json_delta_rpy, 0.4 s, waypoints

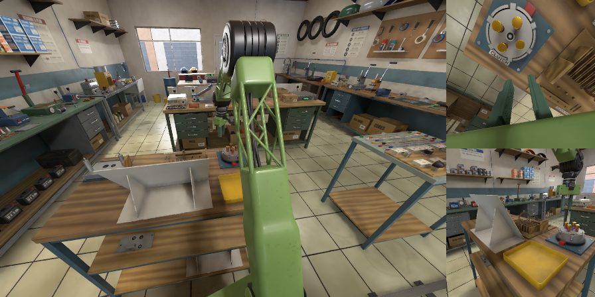R 843 -154 166, 1 1 -100, -63 78 0, 28. Base. Head -22 32. Camera 23 161 623, 78 -31 -54, -37 -93 0

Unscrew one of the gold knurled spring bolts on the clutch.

{"arm": {"position": {"x": -26.5, "y": -50.5, "z": -28.6}, "rotation": {"roll": -0.2, "pitch": 0.4, "yaw": -30.4}}, "base": {"forward": 0.0, "left": -0.1, "turn_left": 0.0}}
